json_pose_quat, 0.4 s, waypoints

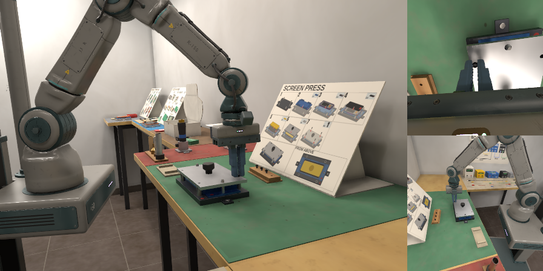R 547 -80 59, 1 0 -100, -97 -25 -1, 7. Base. Camera 430 -882 283, 4 99 -16, 100 -5 -6
{"arm": {"position": [0.547, -0.080, 0.059], "rotation": [0.002, -0.790, 0.612, -0.003], "gripper": 0.007}, "base": [0.000, 0.000, 0.000]}

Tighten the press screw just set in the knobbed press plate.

{"arm": {"position": [0.547, -0.081, 0.058], "rotation": [0.003, -0.443, 0.897, -0.001], "gripper": 0.000}}
